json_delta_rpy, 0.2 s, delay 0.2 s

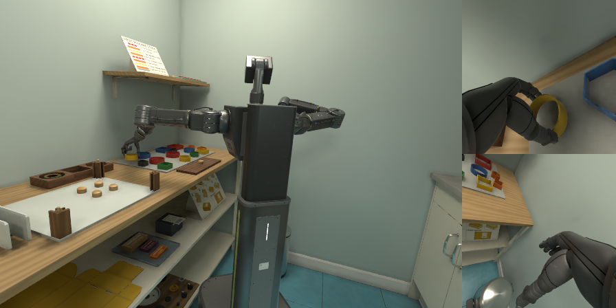R 406 -287 226, 0 0 -100, 100 0 0, 81, tips 13 -10 103, 18 89 104, 3 90 105, -11 90 102, -24 88 86. L 536 566 53, 1 1 -100, -33 -94 -1, 64, tips 13 -1 105, 20 -78 106, 5 -79 105, -9 -34 52, -18 -34 47. Base. Camera -1004 483 406, 92 -33 -22, -32 -95 6

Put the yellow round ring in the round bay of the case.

{"right": {"position": {"x": 0.0, "y": -0.3, "z": -0.1}}, "left": {"position": {"x": -25.5, "y": 23.9, "z": 7.3}, "grip": 0.62, "ring": {"ring_x": 0.1, "ring_y": -0.1, "ring_z": -1.2}, "little": {"little_x": 0.0, "little_y": -0.6, "little_z": -1.1}}}
